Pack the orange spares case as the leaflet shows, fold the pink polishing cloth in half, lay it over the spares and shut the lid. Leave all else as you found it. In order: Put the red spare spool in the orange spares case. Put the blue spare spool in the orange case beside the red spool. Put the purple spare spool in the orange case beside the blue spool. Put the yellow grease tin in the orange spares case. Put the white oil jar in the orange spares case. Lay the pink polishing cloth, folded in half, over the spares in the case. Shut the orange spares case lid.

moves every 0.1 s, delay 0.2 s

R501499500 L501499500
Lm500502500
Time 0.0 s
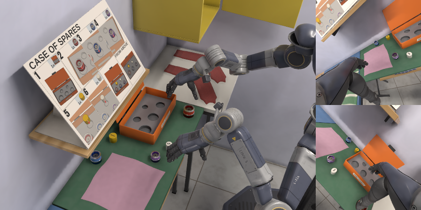C542 R534732518500600500401500514096t515488623i521606624m504606625r487607622l472604602e603724564 L533726432500600500599500486096t515512623i521394624m504394625r487393622l472396602e591718371

Li498500500m500519499r500511501l500502501
Li496500500m500544485r500542494l502524507
Li495500500m501555462r502563467l506554496
Lm502541456r503551448l507561468
Li498500500m502518469l505539455
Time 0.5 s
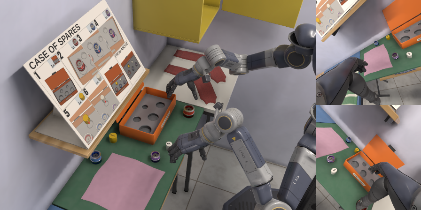C542 R534732518500600500401500514096t515488623i521606624m504606625r487607622l472604602e603723564 L533726432500600500599500486086t515512623i518395624m504428617r487423620l473411608e591718371

Lm501504487l501511465
Lm500501494l500499484
Lm500500495r500499495l500499494
Rm500498500 Ll501500497
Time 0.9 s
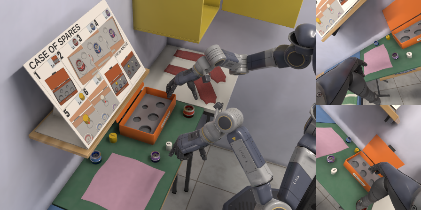C542 R534732518500600500401500514096t515488623i521606624m504606625r487607622l472604602e603723564 L533726432500600500599500486072t515512623i516395624m506456578r490461571l478462564e591718371

Ri498500500m500481499r500489501l500498501
Ri496500500m500456485r500458494l502476507
Ri495500500m502445462r502437467l506446496
Rm502459456r503449447l507439468
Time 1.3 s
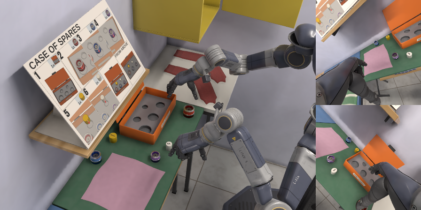C542 R534732518500600500401500514092t515488623i519606624m504584623r487590622l472598605e603723564 L533726432500600500599500486072t515512623i515394624m506456574r490460566l479461560e591718371

Ri498500500m502482469r502477457l505461455
Rl501488464
Rm500499494r500500496l500500486
Rt500501500i500499500m500500495r500501495l500501494
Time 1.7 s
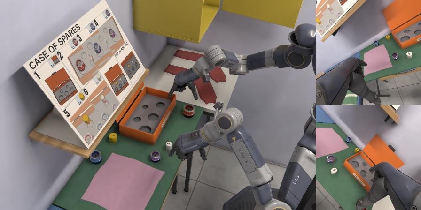C542 R534732517500600500401500514071t515488623i516605624m506544580r490540572l479537570e603723564 L533726432500600500599500486072t515512623i515394624m506456574r490460566l479461560e591718371

R504502504t500509501i500491501
R507505509500499500500t500513501i500489501
R513511518500498500500t500506501i500495501r500500499
R520518527500496500500t500515502i500485502m500500498r500500498l501501498
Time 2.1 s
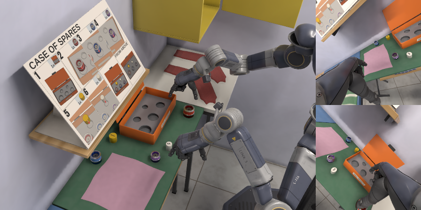C542 R536733519500600500401500514059t515496624i516597625m506544574r490541567l478539560e605725565 L533726432500600500599500486072t515512623i515394624m506456574r490460566l479461560e591718371

R525523535500495500500t500505500i500494500m501500500r500499500l501500499
R528525538500495500500t500503499i500497499m500500501e554524508
R528525539500495500500t500499499i500503499r500500501l500500501e556522502
R528525539500495500500t500512500i500487500m500500499r500501499l500500499e555521494
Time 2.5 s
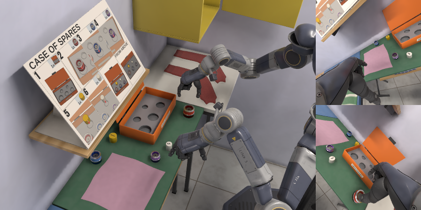C542 R545742533500600500400500507046t515505625i516588626m506543574r490540566l479539559e625735569 L533726432500600500599500486072t515512623i515394624m506456574r490460566l479461560e591718371

R527526538500496500500t499500500i499500500m500500499r500501500l500500501e552519488 L501500500
R527525537500496500500t500498500m500500501
R523521532500496500500m500500501l500500501
R518516524500497500500
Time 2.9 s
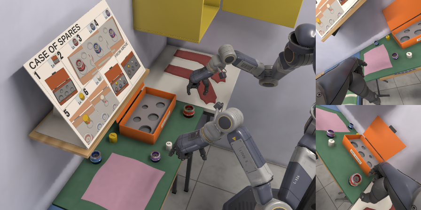C542 R557753550500600500400500500043t515507625i515587626m506543574r490541566l479539560e648743563 L533726432500600500599500486072t515512623i515394624m506456574r490460566l479461560e591718371

R512510516
R506504508501499499500
R502501503
R501500501
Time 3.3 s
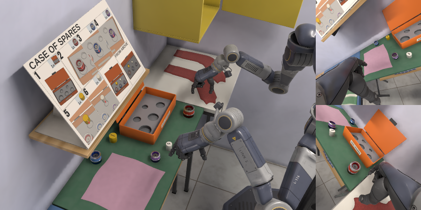C542 R562758557499600499400499497047t515504625i515589625m506544575r490541566l478539560e655746559 L533726432500600500599500486072t515512623i515394624m506456574r490460566l479461560e591718371

hold
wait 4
R502499500
hold
hold
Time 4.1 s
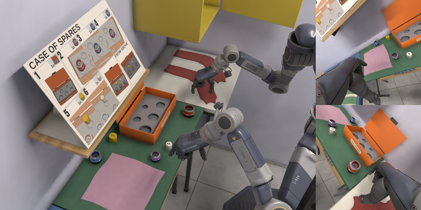C542 R562759557500600500400500497047t515504625i515589625m506544575r490541566l478539560e655746559 L533726432500600500599500486072t515512623i515394624m506456574r490460566l479461560e591718371

hold
B502503497
B508512491
B515523482
B523534474
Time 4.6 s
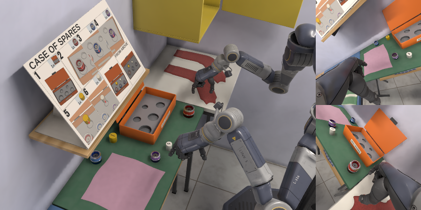C542 R563758558500600500400500497047t515504625i515589625m506544575r490541566l478539560e655746557 L532726432500600500599500485072t515512623i515394624m506456574r490460566l479461560e588718370

B529542468
B533547464
B534549461
B534549461
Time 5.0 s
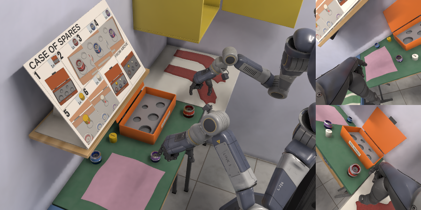C542 R557758551500600500400500506047t515504625i515589625m506544575r490541566l478539560e648746543 L517726429500600500597500477072t515512623i515394624m506456574r490460566l479461560e565718362

B532546463
B528540468
B522532474
B515523482
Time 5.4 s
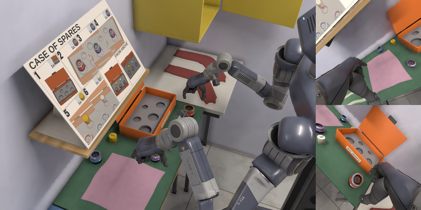C542 R549758544500600500402500517047t515504625i515589625m506544575r490541566l478539560e640746526 L495726428500600500594500466072t515512623i515394624m506456574r490460566l479461560e537718356

B508512491
hold
hold
hold
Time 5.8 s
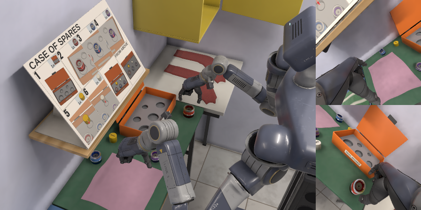C542 R546758542501600500402500522047t515504625i515589625m506544575r490541566l478539560e637746520 L486726428500600500592500462072t515512623i515394624m506456574r490460566l479461560e527718355

hold
hold
hold
hold
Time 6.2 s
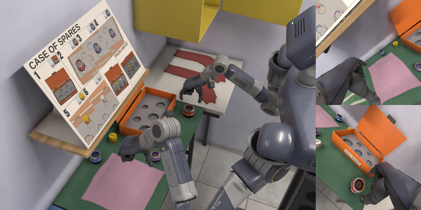C542 R547758542500600500402500522047t515504625i515589625m506544575r490541566l478539560e637746521 L487726428500600500592500462072t515512623i515394624m506456574r490460566l479461560e528718355

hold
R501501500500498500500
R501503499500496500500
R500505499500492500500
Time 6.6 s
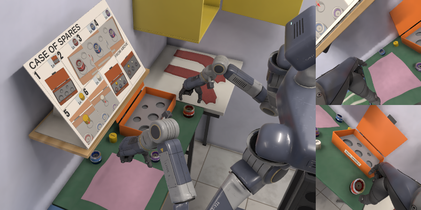C542 R547758542500600500402500521047t515504625i515589625m506544575r490541566l478539560e637746521 L487726428500600500592500462072t515512623i515394624m506456574r490460566l479461560e528718355

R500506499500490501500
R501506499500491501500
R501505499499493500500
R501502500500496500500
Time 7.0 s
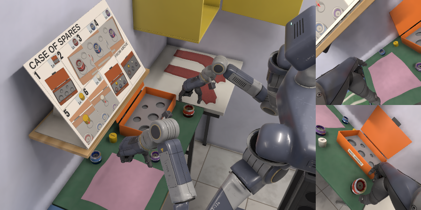C542 R546761542500600500401500511047t515504625i515589625m506544575r490541566l478539560e638745521 L487726428500600500592500462072t515512623i515394624m506456574r490460566l479461560e528718355

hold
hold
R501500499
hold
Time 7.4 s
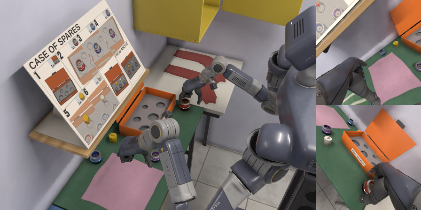C542 R546762542500600500400500505047t515504625i515589625m506544575r490541566l478539560e638745522 L487726428500600500592500462072t515512623i515394624m506456574r490460566l479461560e528718355

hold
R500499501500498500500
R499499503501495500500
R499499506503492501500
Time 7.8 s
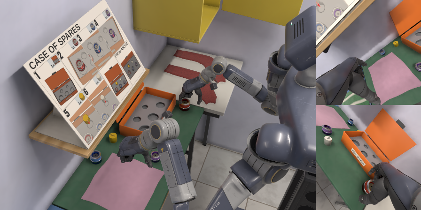C542 R546762542500600500400500504047t515504625i515589625m506544575r490541566l478539560e638745521 L487726428500600500592500462072t515512623i515394624m506456574r490460566l479461560e528718355

R498500508504489501500
R497500510504486501500
R496499511505485501500
R497499511505485502500
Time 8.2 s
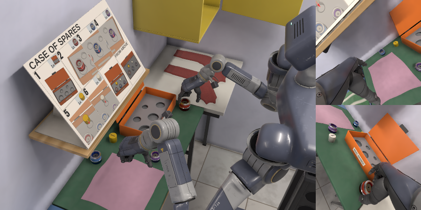C542 R545762546499600505401499487047t515504625i515589625m506544575r490541566l478539560e638742527 L487726428500600500592500462072t515512623i515394624m506456574r490460566l479461560e528718355

R497500511505484502500
R497500511505485501500
R497500509505487501500e497488515
R498499507503490501500
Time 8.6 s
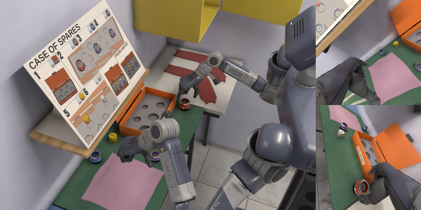C542 R543762551495599511406499467047t515504625i515589625m506544575r490541566l478539560e637739532 L487726428500600500592500462072t515512623i515394624m506456574r490460566l479461560e528718355

R499499505502493501500
R500500502501496500500
R501500500501498500500
R501499500
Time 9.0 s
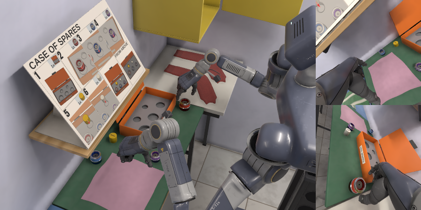C542 R542762554492599515411500454047t515504625i515589625m506544575r490541566l478539560e636735537 L487726428500600500592500462072t515512623i515394624m506456574r490460566l479461560e528718355

hold
hold
hold
R501505499t500501500i501498500
R501511499t500506500i501493500m500500499r500500499l501500499
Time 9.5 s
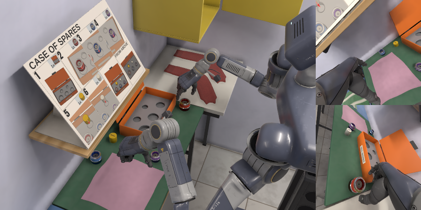C542 R542762554492599515412500453047t515504625i515589625m506544575r490541566l478539560e636735537 L487726428500600500592500462072t515512623i515394624m506456574r490460566l479461560e528718355

R501517499t500503500i500497500m500500499r500499500
R501521499500501500500t500505500i500494500r500500499
R501518499t499500500i500501500m500500501r500499500
R501512499i500501500m500500501
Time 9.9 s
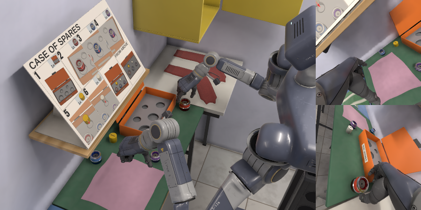C542 R542769554492599515411500454041t515508625i515584625m506544574r490540566l479539559e636737534 L487726428500600500592500462072t515512623i515394624m506456574r490460566l479461560e528718355

R500506499t500499500l500500501
hold
Rr500501500
Rt500503500i500496500
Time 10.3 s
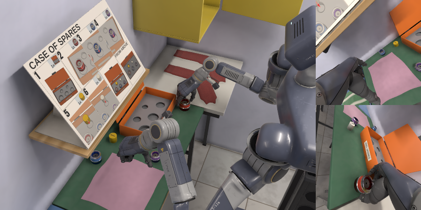C542 R542773554492599515411500454041t515508625i515585625m506544575r490540566l479539559e636739532 L487726428500600500592500462072t515512623i515394624m506456574r490460566l479461560e528718355

Rt500504500i500495500
Ri500495500
Rt500503500i500495500
Rt500503500i500495500
Rt500503500i500495500
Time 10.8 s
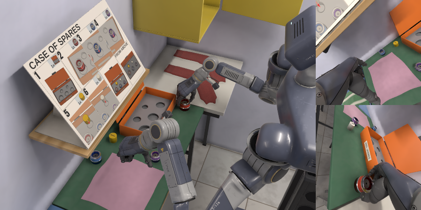C542 R542773554492599515411500454035t515512625i515580625m506544575r490540566l479539560e636739532 L487726428500600500592500462072t515512623i515394624m506456574r490460566l479461560e528718355

Rt500502500i500497500
Rt501510499i501489499m500500498r500500498l500501498
Rt501519497i502482496m500500497r500500497l501500497
Rt501522496i502479495m500500497l501500497
Rt501524496i502477495m500500497r500500497l501500497
Rm500500497r500500497
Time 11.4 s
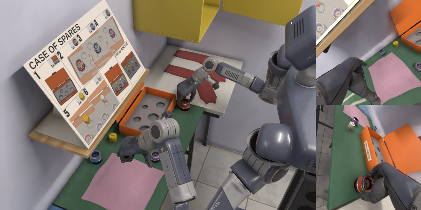C542 R542773554492599515411500454031t515514624i515576625m506544572r490540564l479539558e636739532 L487726428500600500592500462072t515512623i515394624m506456574r490460566l479461560e528718355

Rm500500497l500500498
Rm500500497r500500497l500500498
hold
R501498500m500500497r500501497l500501498
R501492499
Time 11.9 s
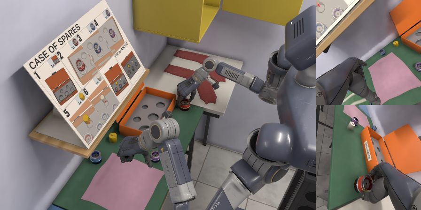C542 R542773554492599515411500454031t515514625i514576625m506544568r490540560l479539554e636739532 L487726428500600500592500462072t515512623i515394624m506456574r490460566l479461560e528718355

R500484497m500500497r500501498l500501498
R496474488500502501500
R491466478500504501500e495493510
R484464470500506500500m500501499r499501499l500501499
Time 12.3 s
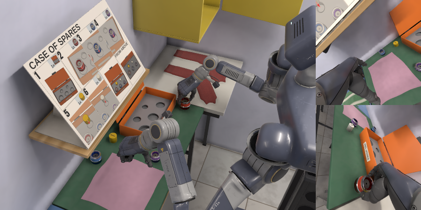C542 R541768553492599515411500455031t515514625i514576625m506544565r490541557l479541552e636738533 L487726428500600500592500462072t515512623i515394624m506456574r490460566l479461560e528718355

R478469465500507500500
R471477463500507500500
R466484463500507500500
R462490465500508500500
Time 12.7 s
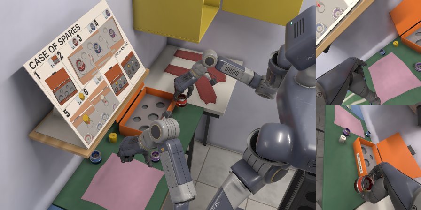C542 R535755542493599516408500462031t515514625i514576625m506544563r490542556l478541551e631735537 L487726428500600500592500462072t515512623i515394624m506456574r490460566l479461560e528718355

R459495467500508501500
R458499468500508501500e455491502
R458502469500508501500e455489499
R458504470500507501500
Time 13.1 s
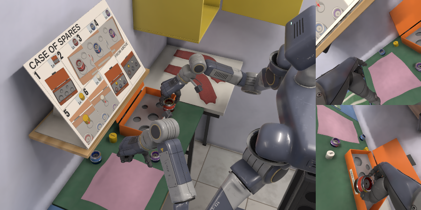C542 R518751526495599517404500472031t515514625i514576625m506545563r490542556l478542551e614732541 L487726428500600500592500462072t515512623i515394624m506456574r490460566l479461560e528718355

R460505472500506501500
R469504478500505501500
R479503485501504501500
R488502493500503500500
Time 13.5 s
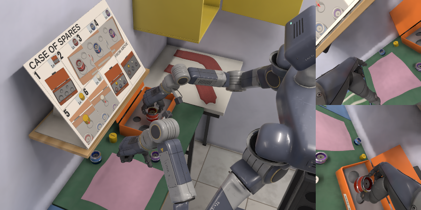C542 R498753512497599517401500483031t515514625i514576625m506545563r490542556l478542551e591727537 L487726428500600500592500462072t515512623i515394624m506456574r490460566l479461560e528718355

R495500498
hold
R501500500500500501500
Rt500523496r500501499
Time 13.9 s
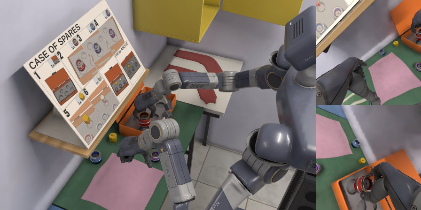C542 R493754509498598517401500487031t515514625i514576625m506545563r490542556l478542551e587726536 L487726428500600500592500462072t515512623i515394624m506456574r490460566l479461560e528718355

hold
R502499500
hold
R502503500
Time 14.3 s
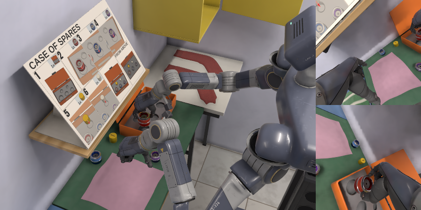C542 R493754509497598517401499487031t514514624i514576625m506545563r490543556l478542551e588727536 L487726428500600500592500462072t515512623i515394624m506456574r490460566l479461560e528718355

R503509501
R503517501
R503525501
R502525500e506507497
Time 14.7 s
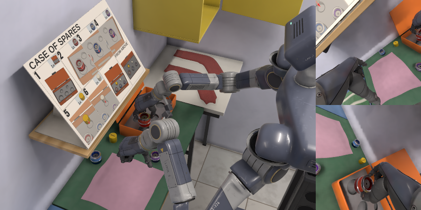C542 R493757509497598517401500487031t514514624i514576625m506545563r490543556l478542551e589729535 L487726428500600500592500462072t515512623i515394624m506456574r490460566l479461560e528718355

R501520499
R501515500
R501513500
R501510500
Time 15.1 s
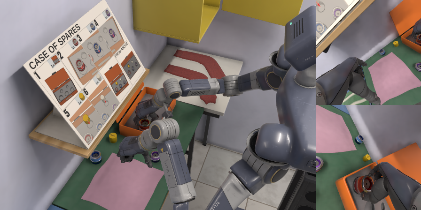C542 R493766509497598517401500487031t514514624i514576625m506545563r490543556l478542551e591731534 L487726428500600500592500462072t515512623i515394624m506456574r490460566l479461560e528718355

R501507500
hold
R501501500
hold
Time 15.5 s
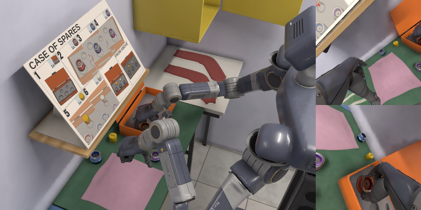C542 R493771509497598517401500487031t514514624i514576625m506545563r490543556l478542551e593733532 L487726428500600500592500462072t515512623i515394624m506456574r490460566l479461560e528718355

hold
hold
Rt501512499i502488499 L498504503t500492502i500508502
Rt501500500i500499500 L493510508501501500500t500488501i500511501
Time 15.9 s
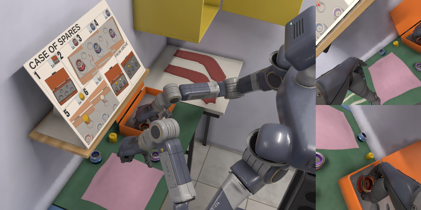C542 R493771509497598517401500487031t513514624i514576625m506545563r490543556l478542551e593733532 L487726428500600500592500462072t515512623i515394624m506456574r490460566l479461560e528718355

Rt500498500i500501500 L487519514502502500500t500489501i500512501
Rt500497500i500502500 L481526520504503500500t500489500i500512500
Rt500497500i500503500 L477531524504504500500t500494500i500506500
R501498500t500495500i500507500m500499503r500499502l500499501 L475533526504504501500t500495500i500505500e500510513
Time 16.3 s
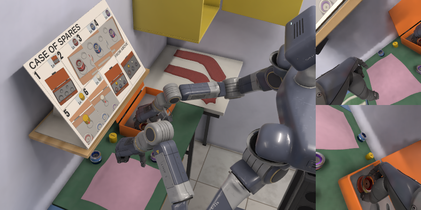C542 R493771509497598517401499487035t513511624i514578626m506545563r490543556l478542551e593733532 L481734434501600503591501459051t515499625i516409625m506456574r490460566l479461560e529722358

R502492500t501497500m500500506r500498506l501497503 L474533527504504501500t500496500e498507515
R502485500t501501500i500502500m500499507r500499504l501498505 L473531527505504501500t500493500i500508500r500500499l500500499e496506517
R505478501m500500506r500499503 L472530528505503501500t500498500i500501500e494503520
R511474501499499500500m500500505r500499505l500500502 L471528529505503501500t500493500i500507500e491501523
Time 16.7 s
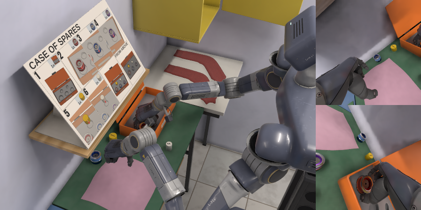C542 R494768509497598517401499487041t514508625i514584626m506544569r490541560l479539554e592732533 L469748446501600509588503454042t515493625i516415625m506456574r490460566l479461560e528725364

R523475500498499499500l500500502 L469525530505504501500t500501500i500497500e488497526
R536479499497498499500m500500502r500500504 L468521531504504501500e485493529
R546485498496498499500l501500502 L467515531504503501500e483488532
R552490497496498499500 L467509530504502501500l500500501
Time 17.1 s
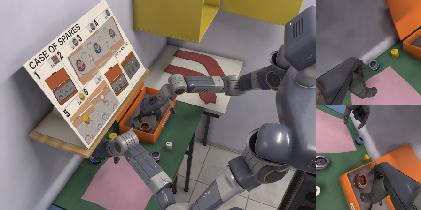C542 R503758509497599515401499485038t514510624i514583626m506544574r490540565l478539557e598732536 L455760459502599514586506449039t515490625i516416626m506456574r490460566l479461559e523724375

R554493496496498499500t501501500r500500501l500500502 L474504523503502501500
R554496495496498498500l500500502e543515490 L482501516502501501500
R554497495495498498500e543514486 L490499509502500501500
R554497495495498498500e544515479 L496499504
